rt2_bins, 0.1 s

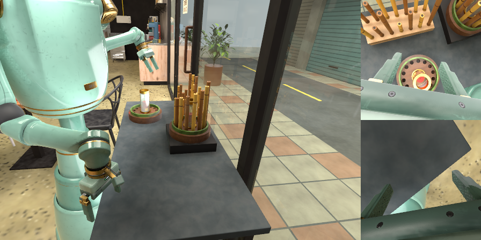R 350 -216 58, 0 0 -100, 0 -100 0, 110. L 123 516 317, 51 3 -86, 6 -100 0, 70. Base. Camera 721 -544 567, -33 84 -44, 93 38 3

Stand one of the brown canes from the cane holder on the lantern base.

0 128 128 128 128 128 128 0 135 132 138 128 125 126 93 128 128 128
